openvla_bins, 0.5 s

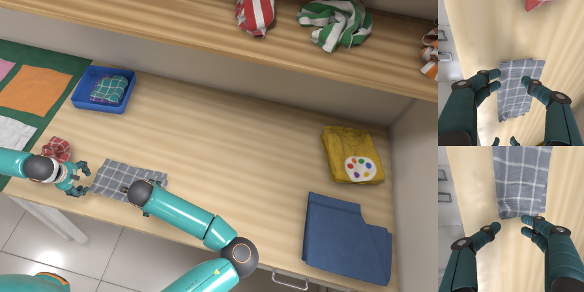R -225 177 1034, -9 22 97, 21 -95 24, 34, tips 0 -26 146, 12 25 147, -12 25 147. L -462 120 1051, 10 26 96, 22 -95 23, 34, tips 0 26 145, 12 -25 147, -12 -25 147. Base. Camera 1842, 6 -53 -84

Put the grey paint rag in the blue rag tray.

141 106 121 104 121 131 75 128 127 128 128 129 128 128 129 128 136 106 123 105 118 119 76 128 130 128 128 126 128 128 127 128 128 128 128
